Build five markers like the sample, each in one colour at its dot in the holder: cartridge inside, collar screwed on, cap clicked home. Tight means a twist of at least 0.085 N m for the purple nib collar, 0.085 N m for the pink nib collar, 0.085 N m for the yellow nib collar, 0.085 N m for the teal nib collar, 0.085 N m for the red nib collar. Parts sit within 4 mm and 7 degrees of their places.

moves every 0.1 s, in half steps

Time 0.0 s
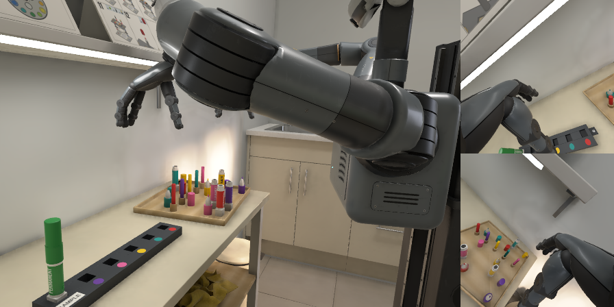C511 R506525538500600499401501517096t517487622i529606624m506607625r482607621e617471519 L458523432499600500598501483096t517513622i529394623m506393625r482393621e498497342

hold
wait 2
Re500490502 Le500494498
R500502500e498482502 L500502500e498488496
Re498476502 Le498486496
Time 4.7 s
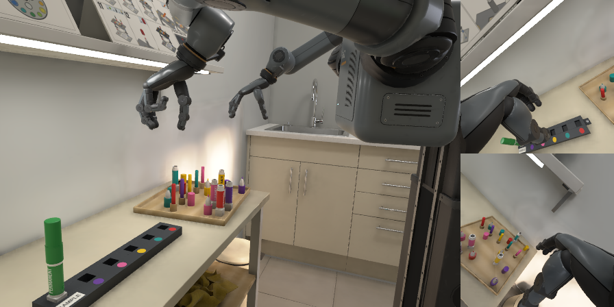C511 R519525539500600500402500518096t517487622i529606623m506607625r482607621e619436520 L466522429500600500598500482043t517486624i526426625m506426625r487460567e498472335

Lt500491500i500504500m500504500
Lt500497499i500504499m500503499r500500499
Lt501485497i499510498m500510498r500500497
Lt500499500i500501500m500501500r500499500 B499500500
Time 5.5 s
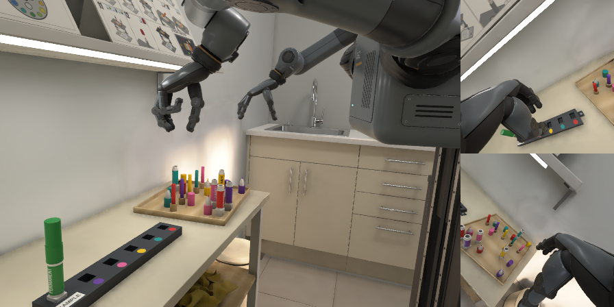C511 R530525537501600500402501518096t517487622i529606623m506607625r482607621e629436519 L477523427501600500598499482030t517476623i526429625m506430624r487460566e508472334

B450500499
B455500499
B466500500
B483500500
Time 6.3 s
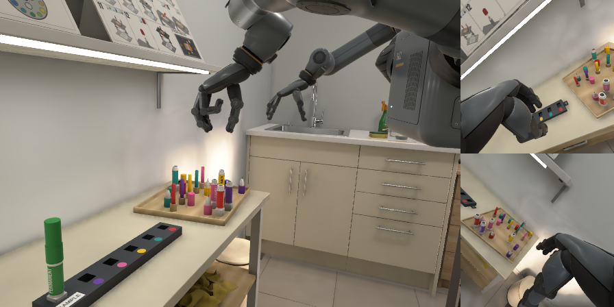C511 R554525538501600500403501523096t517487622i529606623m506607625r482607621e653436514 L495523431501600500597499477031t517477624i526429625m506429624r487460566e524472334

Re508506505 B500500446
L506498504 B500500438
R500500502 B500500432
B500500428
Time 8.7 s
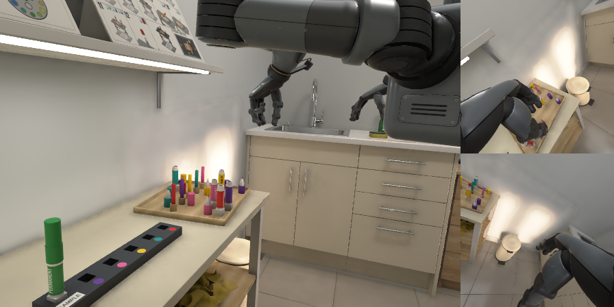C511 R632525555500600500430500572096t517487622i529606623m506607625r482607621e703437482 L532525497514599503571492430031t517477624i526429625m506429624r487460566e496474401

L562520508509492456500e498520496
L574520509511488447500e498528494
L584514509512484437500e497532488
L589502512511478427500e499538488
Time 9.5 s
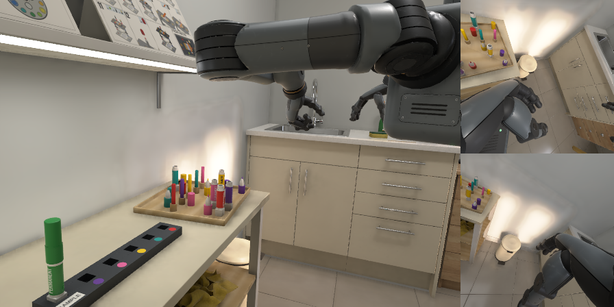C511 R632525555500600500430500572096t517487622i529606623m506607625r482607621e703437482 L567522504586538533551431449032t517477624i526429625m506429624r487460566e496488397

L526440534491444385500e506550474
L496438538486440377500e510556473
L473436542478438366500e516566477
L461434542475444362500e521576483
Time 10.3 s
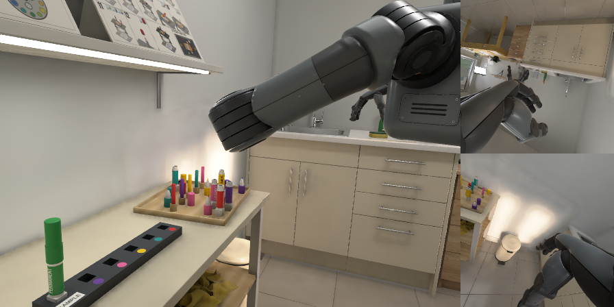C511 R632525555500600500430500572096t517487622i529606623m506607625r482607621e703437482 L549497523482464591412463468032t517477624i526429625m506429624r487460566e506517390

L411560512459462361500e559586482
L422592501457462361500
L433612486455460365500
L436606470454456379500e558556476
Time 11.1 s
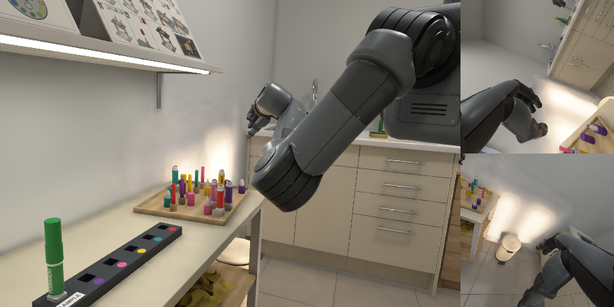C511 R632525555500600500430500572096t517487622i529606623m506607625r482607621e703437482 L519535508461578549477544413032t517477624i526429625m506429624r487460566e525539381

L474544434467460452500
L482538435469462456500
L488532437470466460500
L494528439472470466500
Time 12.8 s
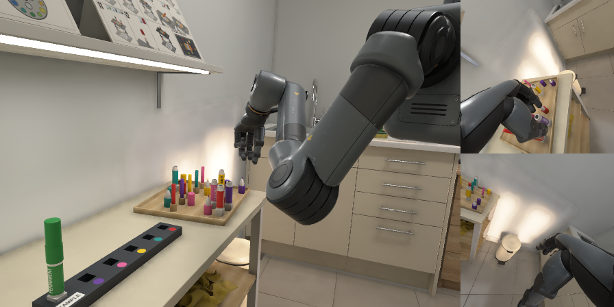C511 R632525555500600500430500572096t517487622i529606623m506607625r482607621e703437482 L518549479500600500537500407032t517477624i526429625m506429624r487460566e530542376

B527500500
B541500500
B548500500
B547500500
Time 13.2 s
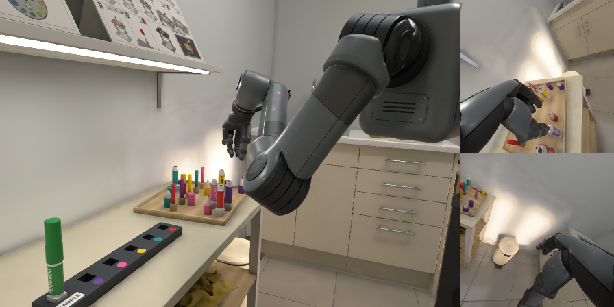C511 R621525567500600500430500572096t517487622i529606623m506607625r482607621e692437493 L507549490500600500537500407032t517477624i526429625m506429624r487460566e519542387

B538500500
B524500500
hold
hold
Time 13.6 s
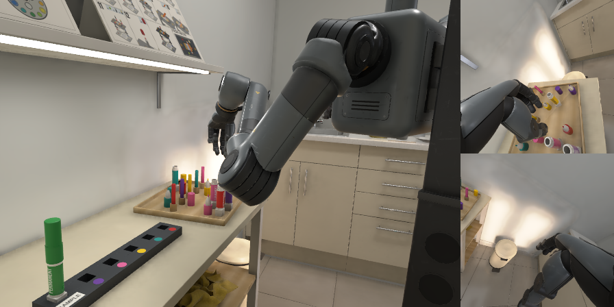C511 R612525575501600499430501572096t517487622i529606623m506607625r482607621e684437502 L498550499500600500537500407032t517477624i526429625m506429624r487460566e511542395

hold
hold
hold
hold
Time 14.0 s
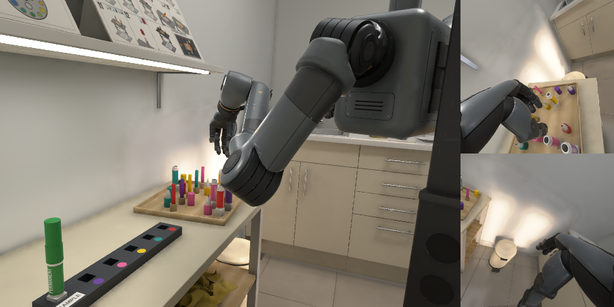C511 R613525575500600500430500572096t517487622i529606623m506607625r482607621e684437501 L499549498500600500537500407032t517477624i526429625m506429624r487460566e511542395

hold
hold
L503506492500514500500
L505514488500532500500
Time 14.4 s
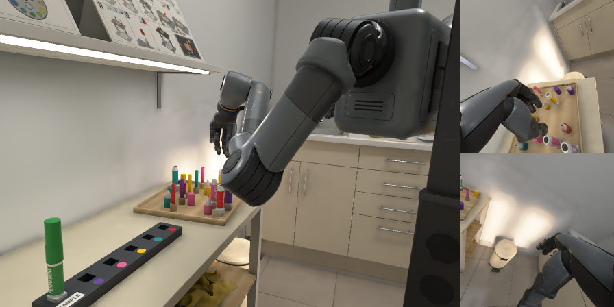C511 R613525575500600500430500572096t517487622i529606623m506607625r482607621e684437501 L499550498500600500532500405032t517477624i526429625m506429624r487460566e511542394

L505518484500548500500
L505518482500560500500
L505518482500566500500
L505518482500568498500
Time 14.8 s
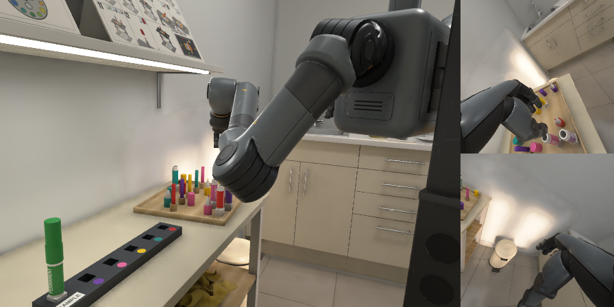C511 R613525575500600500430500572096t517487622i529606623m506607625r482607621e684437501 L500554494499600500491500400032t517477624i526429625m506429624r487460566e507537388

L505516484500570498500
L505516486502572498500e473480508
L503516484502572500500e475484518
L505518484500570500500
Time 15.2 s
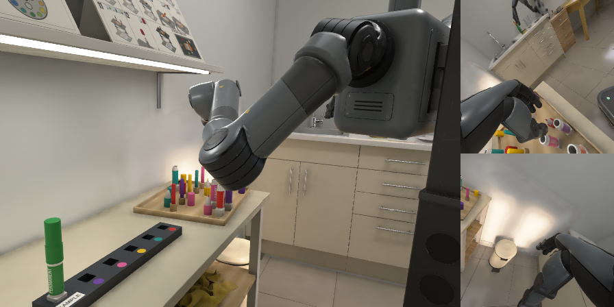C511 R613525575500600500430500572096t517487622i529606623m506607625r482607621e684437501 L501557491499600501446500416032t517477624i526429625m506429624r487460566e502532388

L505518484498566500500
L505518482498562500500
L505516484500550498500
L505514486500536498500
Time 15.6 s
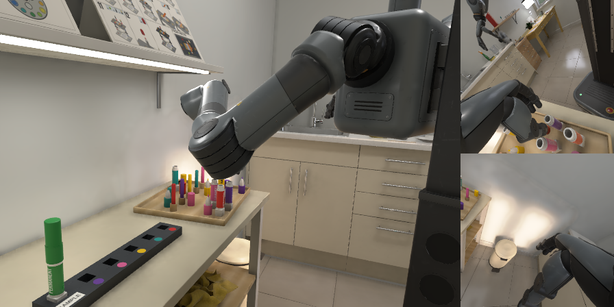C511 R613525575500600500430500572096t517487622i529606623m506607625r482607621e684437501 L502561487499600500413500450032t517477624i526429625m506429624r487460566e497529394

L503508492500518500500
hold
hold
L502514500498500500500
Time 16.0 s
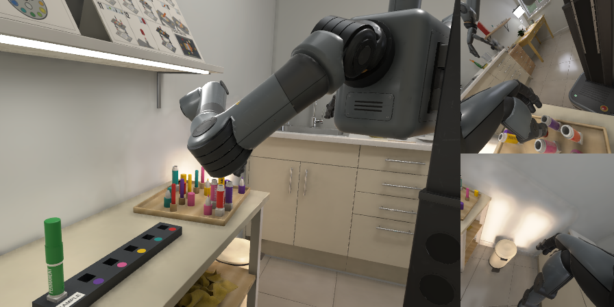C511 R613525575500600500430500572096t517487622i529606623m506607625r482607621e684437501 L503563486500600501408500461032t517477624i526429625m506429624r487460566e497529395

L502530500
L500542500
L500548500
L500542500
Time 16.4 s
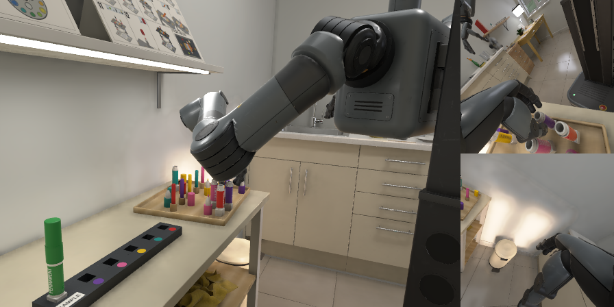C511 R613525575500600500430500572096t517487622i529606623m506607625r482607621e684437501 L503571486500600500408500461032t517477624i526429625m506429624r487460566e498531395

L500530500
L502516500
L500506500500500502500
L500500500
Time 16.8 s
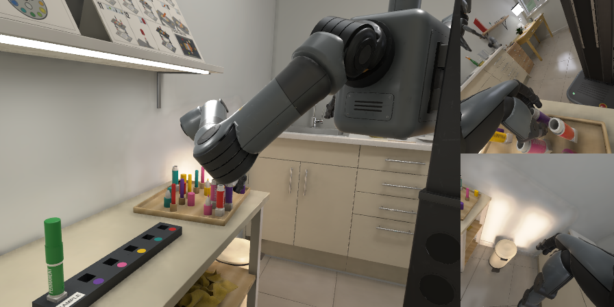C511 R613525575500600500430500572096t517487622i529606623m506607625r482607621e684437501 L503576486500600500408499461032t517477624i526429625m506429624r487460566e499532395

hold
Lt500496500i500503500m500503500
Lt500494500i500505500m500505500
L498500498500502498500t500494500i500505500
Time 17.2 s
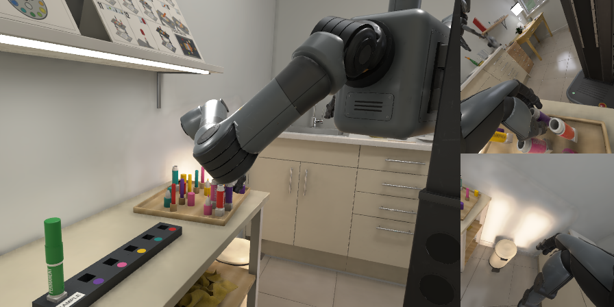C511 R613525575500600500430500572096t517487622i529606623m506607625r482607621e684437501 L503576486499600500408499461024t517473624i525432625m506433624r487460566e499532395

Lt500495500i500505500m500505500
Lt500496500i500505500m500505500
Lt500496500i500505500m500505500
Lt500501500i499505500m500505500
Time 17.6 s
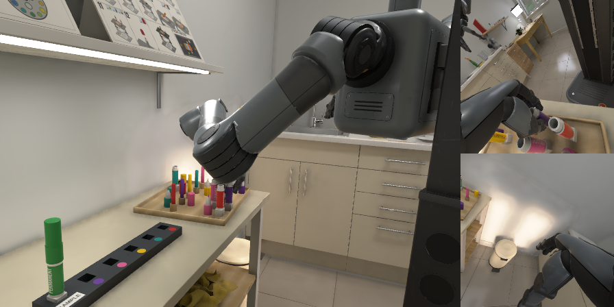C511 R613525575500600500430500572096t517487622i529606623m506607625r482607621e684437501 L503576486500600500407500462016t517470624i525437625m506438625r487460566e499532395

Lt501494498i500503499m500502499
L500496500t502482494i499507497m500506497r500500498
L502478500t503471489i499511496m500510495r500500497
L506460498502498500500t503471488i499514495m500512494
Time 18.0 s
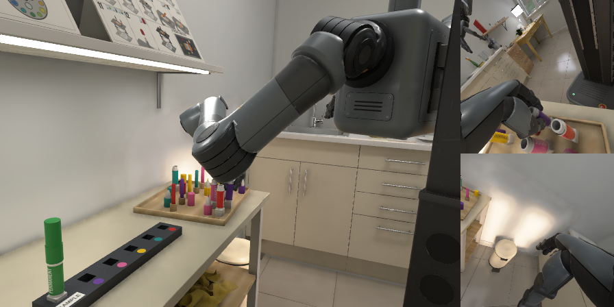C511 R613525575500600500430500572096t517487622i529606623m506607625r482607621e684437501 L503574486500600500408500462013t517467623i525438625m506438624r487460565e499531395

L519456489500496500500i499515495m500513494r500500497
L527462478500492500500t503474489i499516494r500500497
L519470461500488500500
L502482442500486500500r500500497
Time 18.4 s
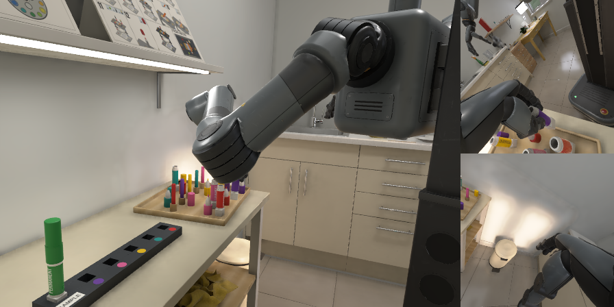C511 R613525575500600500430500572096t517487622i529606623m506607625r482607621e684437501 L507565480500600500411500455011t517466623i525438625m506438624r487460561e499530388

L479490420500478500500e532484414
L462498409500472500500
L452502407498468500500r500499498
L446504408498464498500
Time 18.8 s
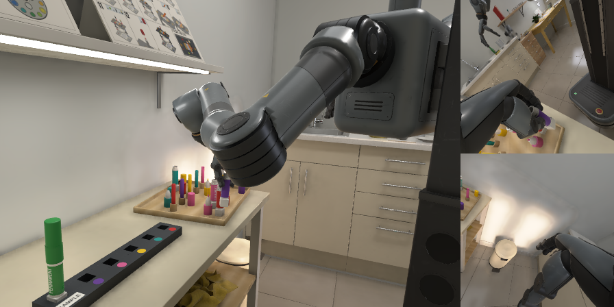C511 R613525575500600500430500572096t517487622i529606623m506607625r482607621e684437501 L498564460499600500423500437011t517466623i525438625m506438624r487459558e508525368

L443504412500462498500
L445506418498464500500r500499499
L445506422498462502500
L445504426498462502500e554496463
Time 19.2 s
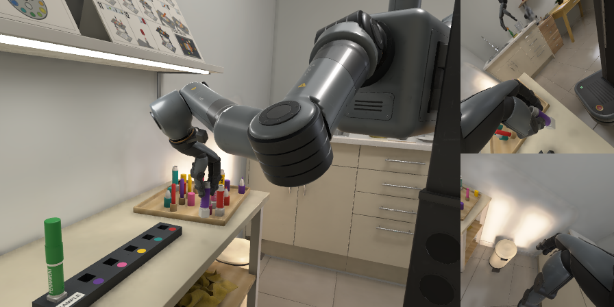C511 R613525575500600500430500572096t517487622i529606623m506607625r482607621e684437501 L488565445500600501441500419011t517466623i525438625m506438624r487458557e520520353

L445504426498464500500
L444504428500464500500
L444504428500462500500
L444504428498462500500
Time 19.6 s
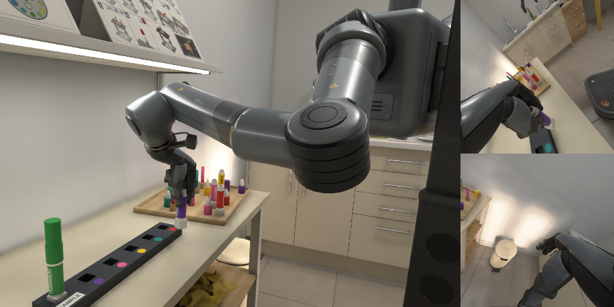C511 R613525575500600500430500572096t517487622i529606623m506607625r482607621e684437501 L475566429500600501466501406011t517466623i525438625m506438624r487458557e530520348

L443504426498462500500
L440504428500464500500
L437504424500464500500
L435506422498464500500t502475490m500514493r500499499
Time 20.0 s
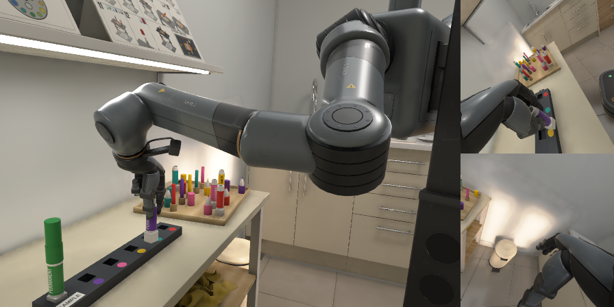C511 R613525575500600500430500572096t517487622i529606623m506607625r482607621e684437501 L460567410500600501498501400011t517466623i525438625m506438624r487458557e535520346

L431506417498464502500
L431504417498466502500
L433504422500470500500
L436506428500476500500
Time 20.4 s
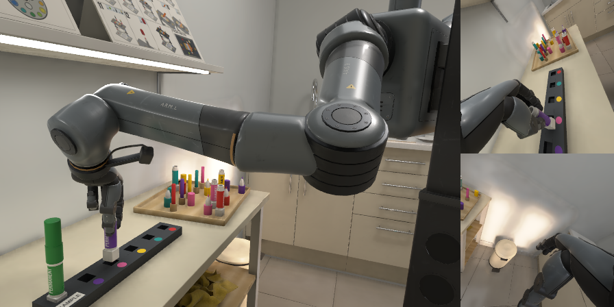C511 R613525575500600500430500572096t517487622i529606623m506607625r482607621e684437501 L445568392500600501522501402011t517466623i525438624m506439624r486457556e534520347

L450508441498482502500
L467508460498488502500
L481504481
L494500494
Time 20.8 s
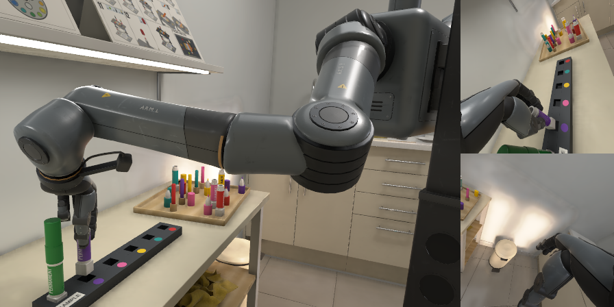C511 R613525575500600500430500572096t517487622i529606623m506607625r482607621e684437501 L438569385500600500529500404011t517466623i525438624m506439624r486457556e530520348

hold
L502500500
hold
L502504498502506500500
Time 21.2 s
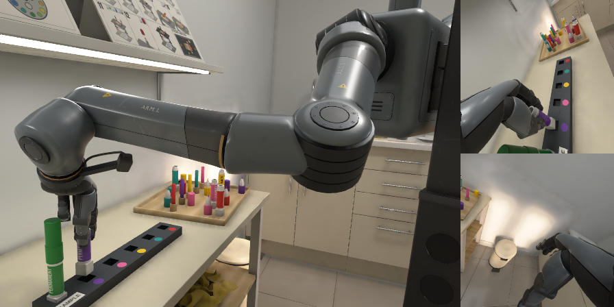C511 R613525575500600500430500572096t517487622i529606623m506607625r482607621e684437501 L439569385500600500528500404011t517466623i525438624m506439624r486457556e530520348

L502506498504514500500
L502508496508520501500
L504510496508520501500
L502510498504512500500
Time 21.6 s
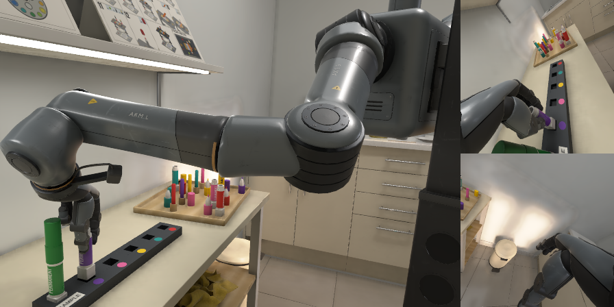C511 R613525575500600500430500572096t517487622i529606623m506607625r482607621e684437501 L439571384499600505516505401011t517466623i525438624m506439624r486457556e528521349

L500508500
L500508500
L500508500
hold
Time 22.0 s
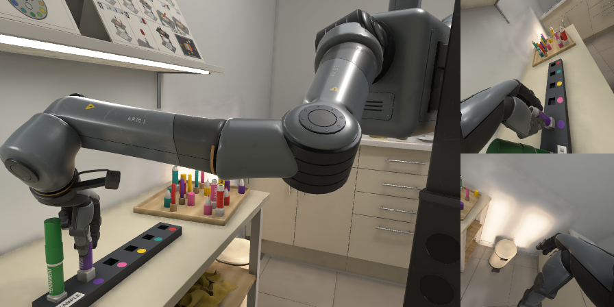C511 R613525575500600500430500572096t517487622i529606623m506607625r482607621e684437501 L439573384500600505515505401011t517466623i525438624m506439624r486457556e527521350

hold
hold
L502502500500502498500
L500506500
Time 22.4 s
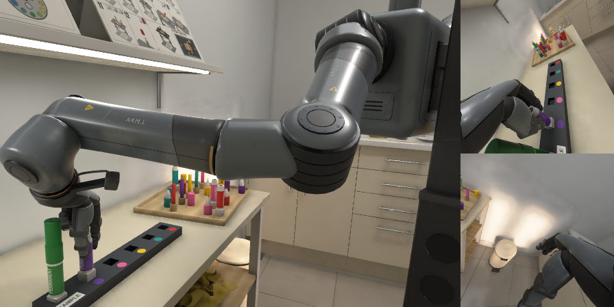C511 R613525575500600500430500572096t517487622i529606623m506607625r482607621e684437501 L439574384501600505514505401011t517466623i525438624m506439624r486457556e527521350

L500510500498500498500
L500512500
L500508500
L500506500
